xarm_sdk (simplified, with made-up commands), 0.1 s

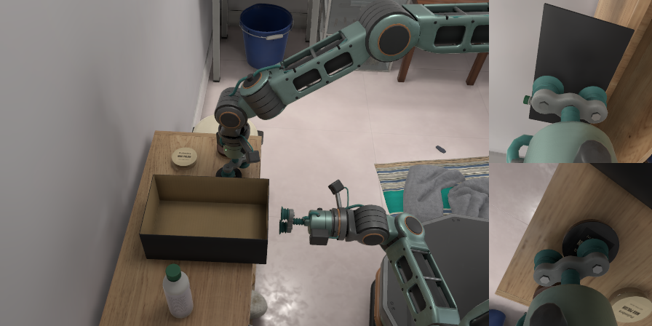R 690 -40 573, -1 0 -100, 57 82 0, 0. L 560 100 595, 99 17 2, 2 0 -100, 0. Camera 513 673 1419, 14 -65 -75, -98 -21 0
right.set_servo_cartesian([690.1, -40.3, 572.9, -179.8, -0.5, 144.9])
right.set_gripper_position(0)
left.set_servo_cartesian([560.0, 100.2, 595.0, -88.9, 0.0, -80.4])
left.set_gripper_position(0)

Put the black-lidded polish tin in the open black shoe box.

right.set_servo_cartesian([691.7, -41.3, 562.8, -179.8, -0.5, 144.9])
left.set_servo_cartesian([578.0, 105.1, 593.4, -88.9, 0.1, -80.5])
